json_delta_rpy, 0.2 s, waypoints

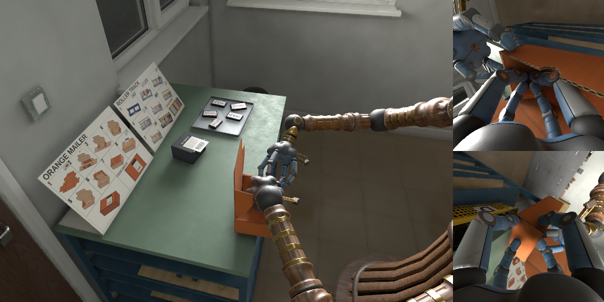R 656 -130 864, 16 90 -40, 37 32 87, 58, tips 0 -40 179, 40 0 179, 1 37 179, -40 1 179. L 694 -72 871, 16 -70 -70, -66 45 -60, 14, tips 0 17 179, 16 0 179, 0 -17 178, -17 0 178. Base. Camera 616 713 1783, 20 -72 -67, -97 -25 -2

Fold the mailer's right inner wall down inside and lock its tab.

{"right": {"position": {"x": -0.5, "y": 1.4, "z": -0.6}, "rotation": {"roll": 1.4, "pitch": 0.6, "yaw": 2.5}, "grip": 0.21, "thumb": {"thumb_x": 0.0, "thumb_y": 0.4, "thumb_z": 0.0}, "index": {"index_x": 0.1, "index_y": 0.0, "index_z": -0.1}, "middle": {"middle_x": -6.2, "middle_y": -16.4, "middle_z": -6.7}, "ring": {"ring_x": 2.6, "ring_y": 1.4, "ring_z": -0.2}}, "left": {"position": {"x": 0.4, "y": -5.6, "z": -11.4}, "rotation": {"roll": -2.6, "pitch": 1.1, "yaw": -0.5}, "grip": 0.08, "thumb": {"thumb_x": 0.0, "thumb_y": 0.8, "thumb_z": 0.5}, "index": {"index_x": 0.5, "index_y": 0.5, "index_z": -0.3}, "middle": {"middle_x": 0.1, "middle_y": -0.4, "middle_z": 0.2}, "ring": {"ring_x": -0.4, "ring_y": -0.1, "ring_z": 0.2}}, "base": {"forward": -0.1, "left": 0.0, "turn_left": 0.0}}
